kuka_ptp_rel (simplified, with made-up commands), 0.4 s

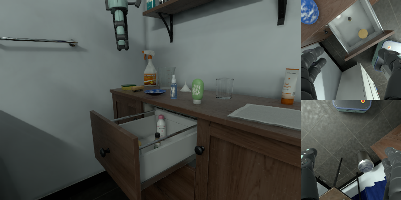R joints -30 33 3 94 -42 77 -68, 532 8 498, 0 0 -100, 0 100 0, 152, tips 0 -92 177, 15 90 178, -15 90 178. L joints 58 5 -4 99 -28 65 30, 269 707 477, 3 5 -100, 26 -96 -4, 127, tips 0 76 177, 15 -73 178, -15 -73 178. Torso joints 523. Camera 462 53 403, -13 97 -22, 99 13 -3

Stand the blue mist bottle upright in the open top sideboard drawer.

L: PTP_REL {A1 -3.66, A2 9.31, A3 -0.91, A4 -9.07, A5 0.68, A6 -3.99, A7 19.16}
L: GRIP(101.3)
L: SET_thumb({thumb_x 0.0, thumb_y -8.9, thumb_z 0.2})
L: SET_index({index_x 0.0, index_y 14.0, index_z 0.0})
L: SET_middle({middle_x 0.0, middle_y 13.9, middle_z 0.0})
